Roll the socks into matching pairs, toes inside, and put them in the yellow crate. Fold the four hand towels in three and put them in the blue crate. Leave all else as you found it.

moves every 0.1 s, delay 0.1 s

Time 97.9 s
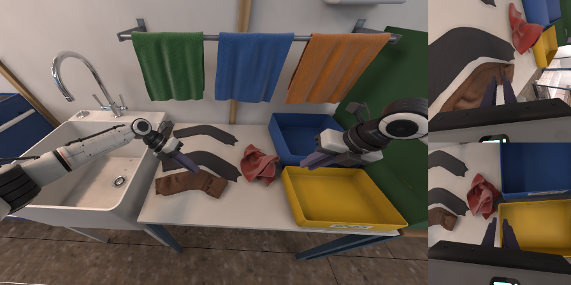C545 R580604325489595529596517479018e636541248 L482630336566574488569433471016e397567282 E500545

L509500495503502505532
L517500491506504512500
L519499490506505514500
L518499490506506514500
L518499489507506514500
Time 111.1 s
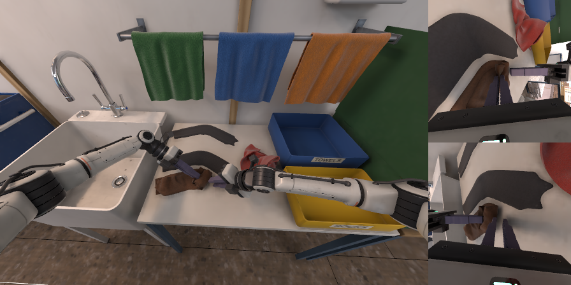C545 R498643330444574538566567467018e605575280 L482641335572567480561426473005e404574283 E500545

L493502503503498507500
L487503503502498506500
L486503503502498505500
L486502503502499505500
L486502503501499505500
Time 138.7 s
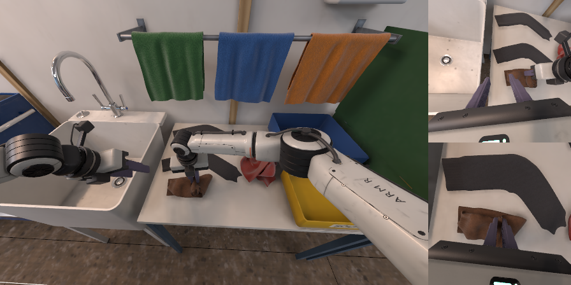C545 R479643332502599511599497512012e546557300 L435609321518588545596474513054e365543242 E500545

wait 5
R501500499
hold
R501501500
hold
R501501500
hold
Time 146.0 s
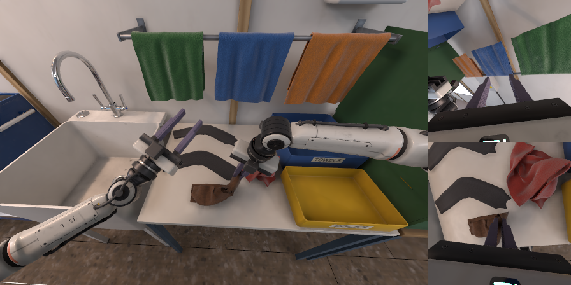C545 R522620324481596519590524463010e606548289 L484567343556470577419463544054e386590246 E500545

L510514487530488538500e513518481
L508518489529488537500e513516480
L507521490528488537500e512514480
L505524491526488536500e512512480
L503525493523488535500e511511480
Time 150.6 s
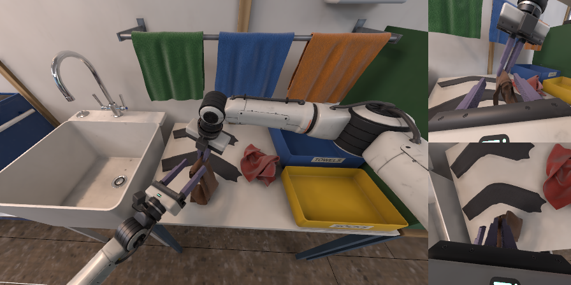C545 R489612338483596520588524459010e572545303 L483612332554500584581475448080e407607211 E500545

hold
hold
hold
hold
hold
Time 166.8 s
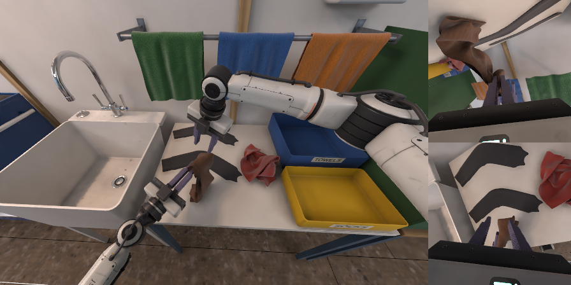C545 R490601344482597517584525451050e571541303 L483612331554500584417487554008e417610205 E500545

L500500500478500466500
L500500500477500466500e511502496
L500500500477500466500
L500500500478500466500
L500500500478499466500
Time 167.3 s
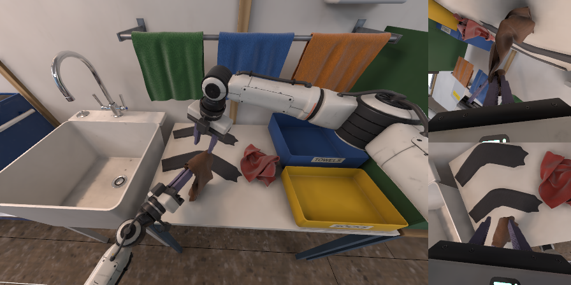C545 R490601344482597517584524451050e571541303 L483612331555500584434561543008e423611203 E500545

L500500500477500466500
L500499500479500469500e511501497
L500500500487500481500
hold
hold
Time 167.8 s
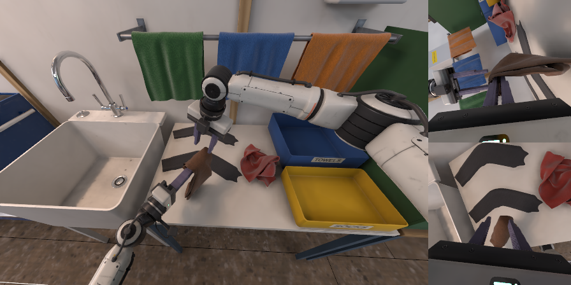C545 R490601344482597517584525451050e571541303 L483612331554500584480597513008e428612202 E500545

hold
hold
hold
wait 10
R515499501501499501500e518497497
R530497501502499502500
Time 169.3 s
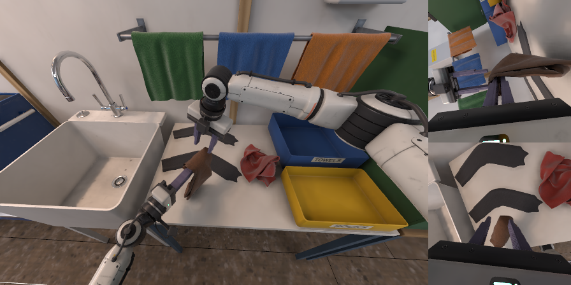C545 R490601344482597517584524451050e571541303 L483612331554500584480597513008e428612202 E500545

R536496501502499503500
R535497501502498503500
R534497501502498502500
R534496500502499502500
R534496500502499502500
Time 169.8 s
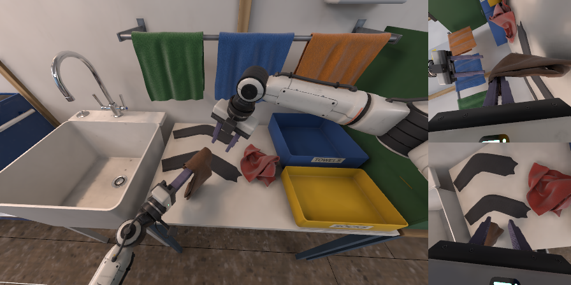C545 R508599345477595521584531455050e591542298 L483612331554500584480597513008e428612202 E500545

R532498501502499502500e530500483
R520499501e517498490
hold
hold
R500500500
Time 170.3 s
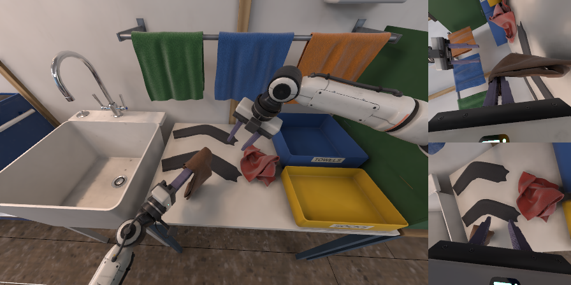C545 R521598345473593524583535457050e603541291 L483612331554500584480597513008e428612202 E500545

hold
hold
hold
hold
Le487498504
Le475496508
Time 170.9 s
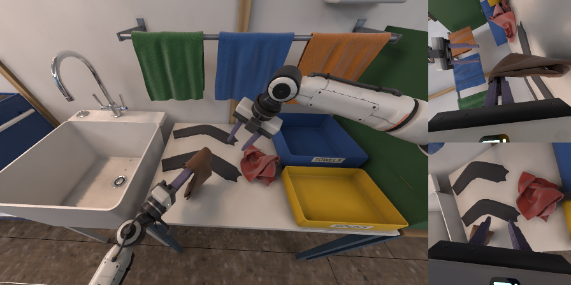C545 R521598345474594523583534456050e603541291 L483612331554500584480597513008e428612202 E500545

Le471495511
Le471495512
Le478495510
L500499500500500499500
hold
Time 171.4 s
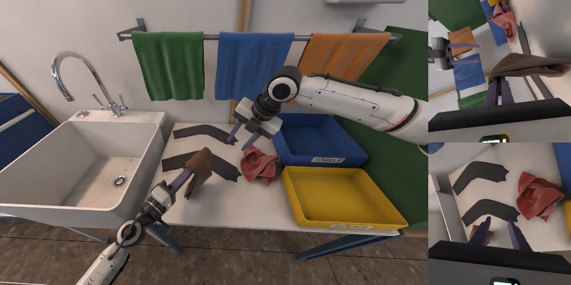C545 R521598345474594523583534456050e603542291 L483612331554500584480597513008e414609207 E500545

hold
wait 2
L500500500
hold
hold
L492500505500495500500
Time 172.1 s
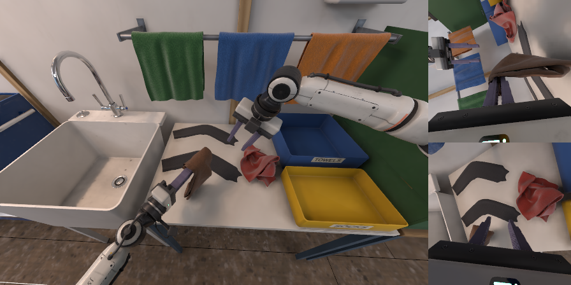C545 R521598345474594523583534456050e603541291 L483612331554500584481597513008e414609207 E500545

L483500510500490500500e526505488
L479500511499488500500e541507483
L479501510499488500500e543506485
L479502511499488500500e542504490
L480502511499488500500e541502493
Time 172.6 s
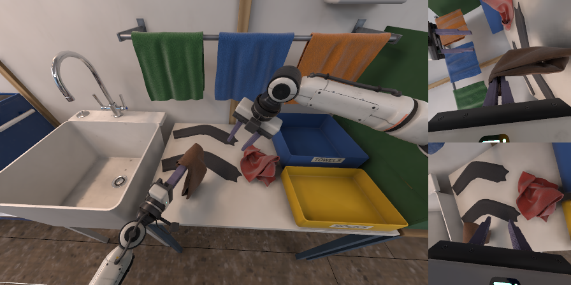C545 R521598345474594523583534456050e603541292 L474612336540500592479597509008e428611201 E500545

L480501511499488501500e538500497
L481501509499489500500e533500499
L488501505500494500500e520500500
L496501502500498500500e508500500
hold
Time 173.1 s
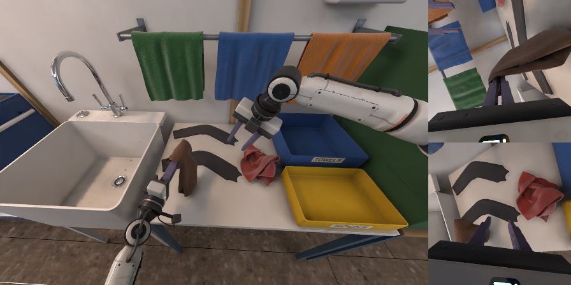C545 R521598345474594523583534456050e603541291 L464612341522502598477597504008e445612200 E500545

hold
hold
hold
hold
hold
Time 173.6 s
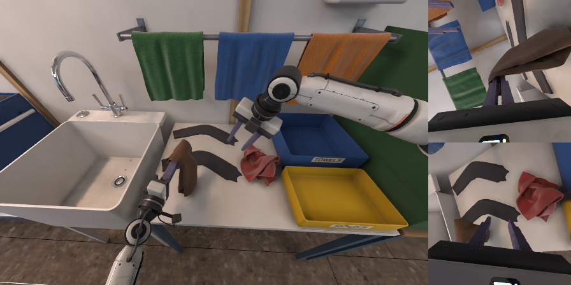C545 R521598345474594523583534456050e603541292 L464613341522502598477597503008e446612200 E500545

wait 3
L505497497500507500500
L510494493499514501500
L511493492498516501500
L511492493499517500500
L512493493499517500500
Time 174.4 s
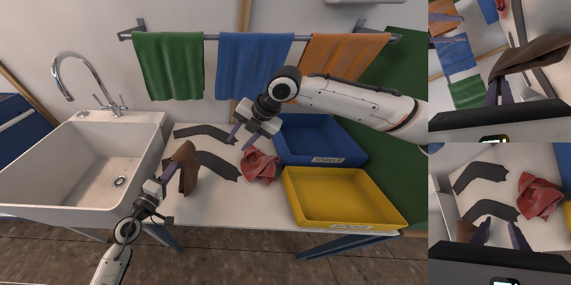C545 R521598345474594523583534456050e603541292 L468611338537503593476597506008e434612201 E500545

L511494493499517501500
L511493492499517501500
L512493492499517501500
L512493493499516501500
L511492493499516501500
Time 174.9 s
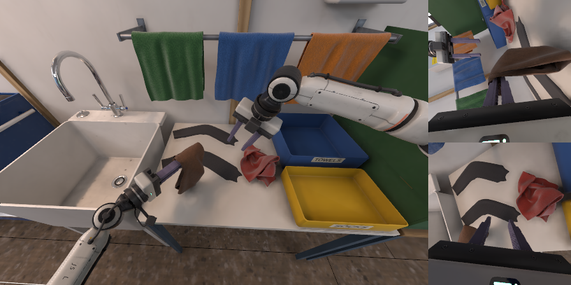C545 R521598345474594523583534456050e603541291 L474607335563506578478597511008e411609211 E500545

L511492492499517500500
L511493493499517500500
L512493493499517501500
L511495493498515502500
L506503495496509507500
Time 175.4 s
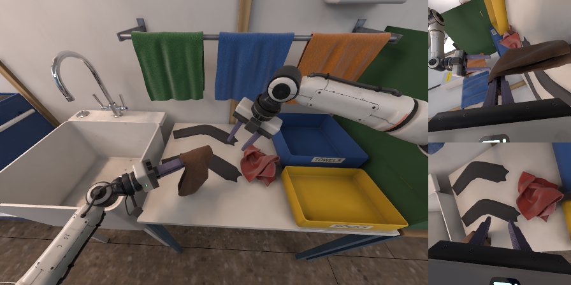C545 R521598345474594523583534456050e603541291 L481603330586508551481597516008e403606224 E500545

L502513498493503513500
L500516500492501515500
L500516500492500515500
L500517500493500516500
L500517500493500516500
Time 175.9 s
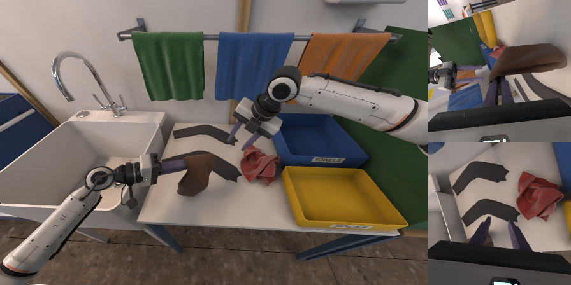C545 R521598345474594523583534456050e603541291 L483609329585533541461592506008e393599235 E500545

L499517500492500516500
L499515500493500515500
L499509500496500509500
hold
hold
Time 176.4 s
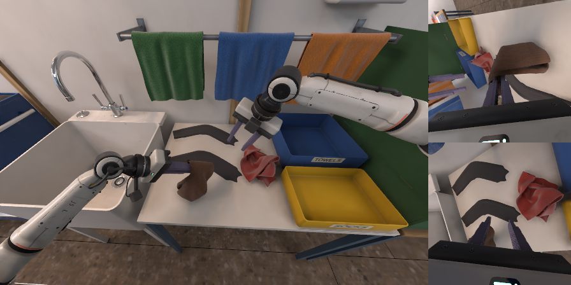C545 R521598345474594523583534456050e603541291 L482617329573559536439579496008e392595245 E500545

hold
hold
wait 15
L500490500
L500479500
L500476500
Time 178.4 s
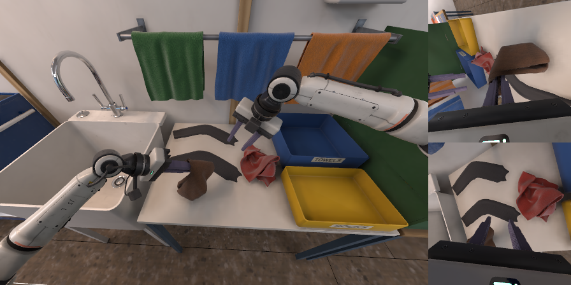C545 R521598345474594523583534456050e603541291 L482613329573558536439579496008e392595246 E500545

L500476500
L500476500
L501477500
L500486500
hold
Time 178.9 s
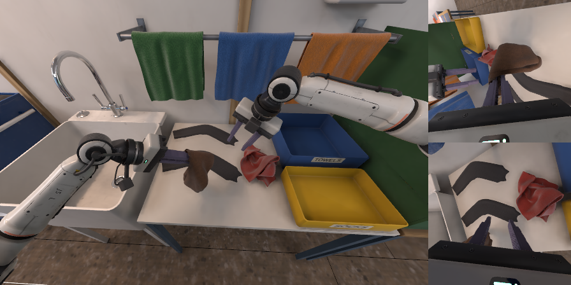C545 R521598345474594523583534456050e603541292 L482601329573559536439579496008e390591251 E500545

hold
hold
hold
hold
hold
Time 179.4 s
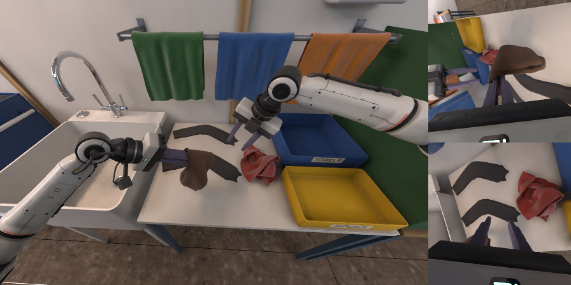C545 R521598345474594523583534456050e603541292 L482600329573559536439579496008e390591251 E500545

hold
hold
hold
hold
hold
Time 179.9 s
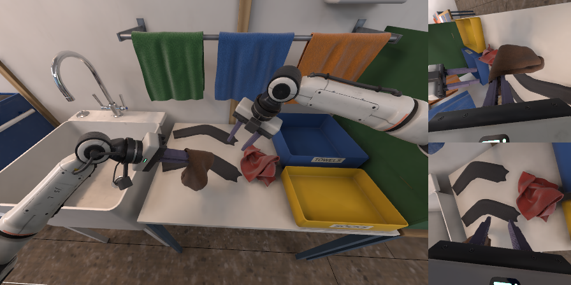C545 R521598345474594523583534456050e603541291 L482600329573559536439579496008e390591251 E500545

hold
hold
hold
hold
hold
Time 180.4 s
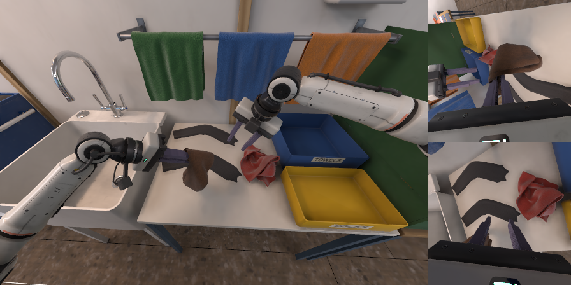C545 R521598345474594523583534456050e603541291 L482600329573559536439579496008e390591251 E500545

hold
hold
hold
hold
hold
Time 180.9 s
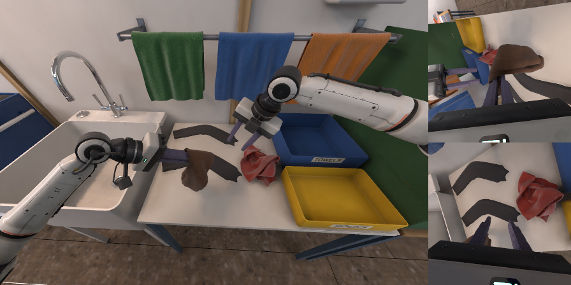C545 R521598345474594523583534456050e603541291 L482600329573559536439579496008e390591251 E500545

hold
hold
hold
hold
hold
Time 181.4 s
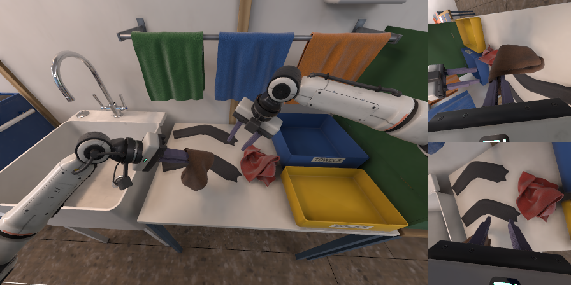C545 R521598345474594523583534456050e603541291 L482600329573559536439579496008e390591251 E500545

hold
hold
hold
L500500500491493496500
L500500500482486492500
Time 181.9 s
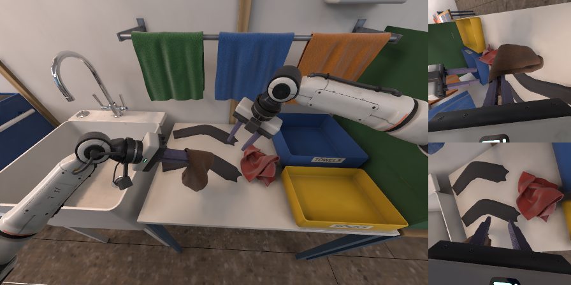C545 R521598345474594523583534456050e603541291 L482600329573559536439579496008e390591251 E500545

L500500500480484491500
L501500500480484491500
L500500500480484491500
L500500500481484491500
L500500500481484491500
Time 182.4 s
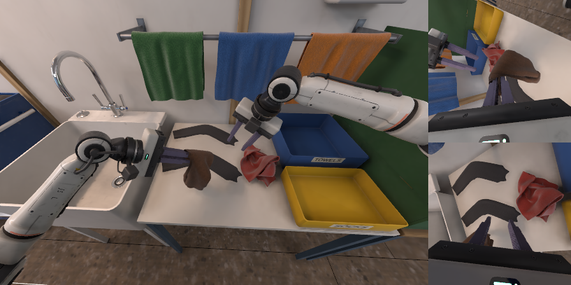C545 R521598345474594523583534456050e603541291 L482600329573559536463577448008e393593251 E500545

L500500500480484491500
L500500500480484491500
L500500500480484490500
L500500500480484490500
L500500500480484491500
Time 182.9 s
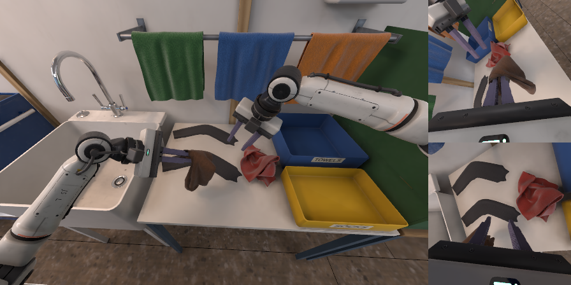C545 R521598345474594523583534456050e603541291 L482600329573559536497554416008e396596251 E500545

L501500500481484491500
L500500500481484491500
L500500500480484491500
L500500500480484490500
L500500500481484490500
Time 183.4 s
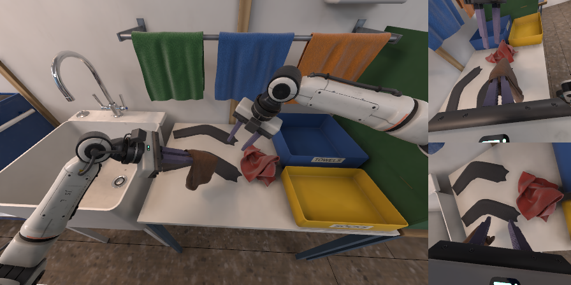C545 R521598345474594523583534456050e603541291 L482600329572559536532517407008e400599251 E500545

L500500500482486491500
L500500500489491495500
L500500500496497499500
hold
hold
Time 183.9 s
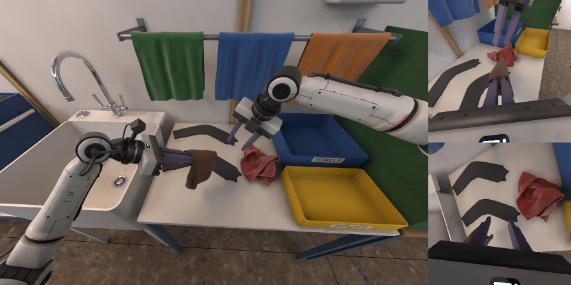C545 R521598345474594523583534456050e603541292 L482600329572559536548493413008e403601250 E500545

hold
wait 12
L501504501504495495500
L501507502507490490500
L500508501509489489500
L500508501509489490500
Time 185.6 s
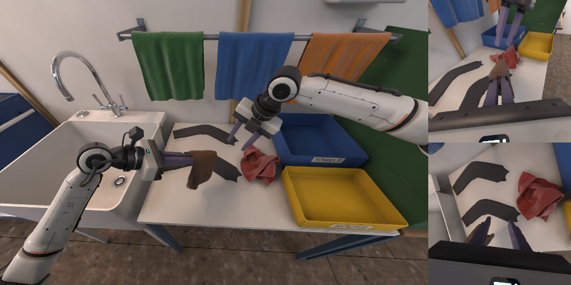C545 R521598345474594523583534456050e603541291 L483602330574552544554495416008e404605242 E500545

L501508502509488490500
L501508502509488489500
L500508502509488489500
L500508502509488490500
L500508502509489490500
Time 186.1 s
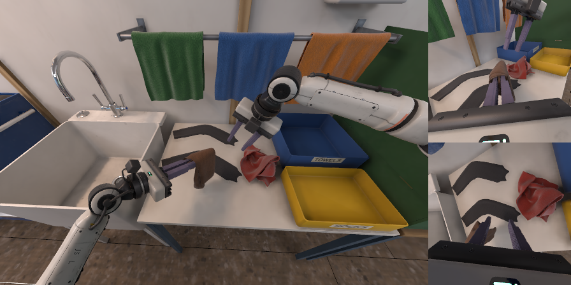C545 R521598345474594523583534456050e603541292 L483607331569527567570496429008e414611218 E500545

L501508501509489489500
L501507501509489490500
L501504501508491491500e493496492
L499506501505493494500e489496499
L497505502
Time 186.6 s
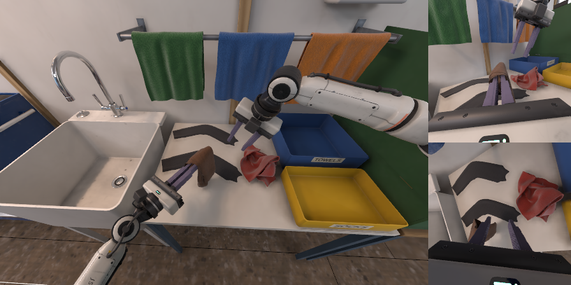C545 R521598345474594523583534456050e603541292 L483610331557503582582493443008e418610206 E500545

hold
L500500500500499500500
hold
hold
hold
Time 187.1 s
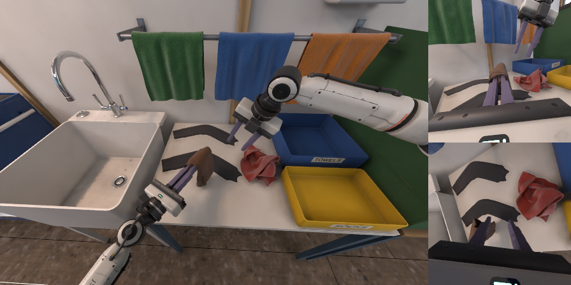C545 R521598345474594523583534456050e603541291 L483612332554500584584492446008e417610206 E500545

hold
hold
hold
hold
hold
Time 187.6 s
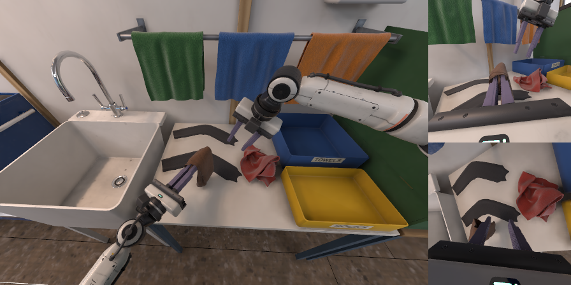C545 R521598345474594523583534456050e603541291 L483612332554500584584492446008e417610205 E500545

hold
hold
hold
hold
hold
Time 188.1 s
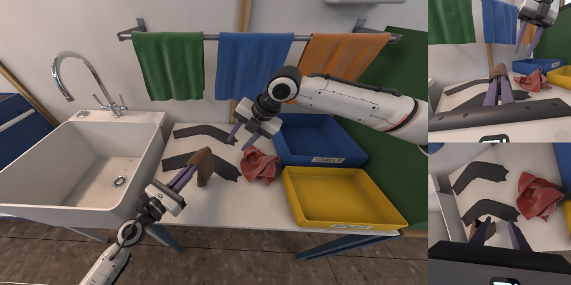C545 R521598345474594523583534456050e603541291 L483612332554500584584492446008e417610205 E500545

hold
hold
hold
hold
hold
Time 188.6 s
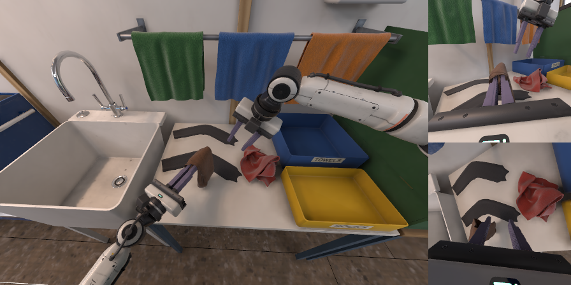C545 R521598345474594523583534456050e603541291 L483612332554500584584492446008e417610206 E500545

hold
hold
hold
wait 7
Le490498505
Le474493514
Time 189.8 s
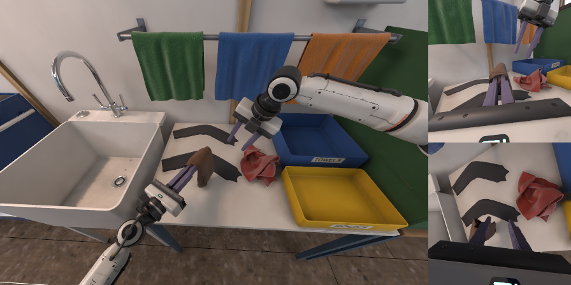C545 R521598345474594523583534456050e603541292 L483612332554500584584492446008e417610206 E500545

L500499500e468491519
Le475492516
L500500500
hold
hold
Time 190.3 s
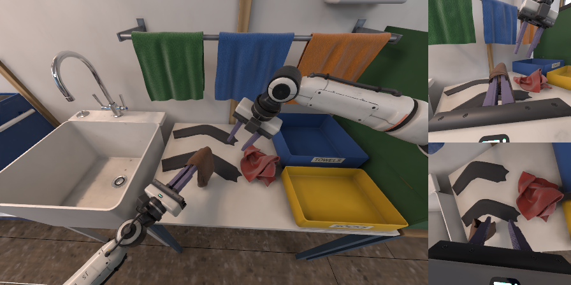C545 R521598345474594523583534456050e603542291 L483612332554500584584492446008e405606212 E500545

hold
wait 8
L500500500491500486500
L500500500482500472500
L500500500479500468500
L500499500479500468500
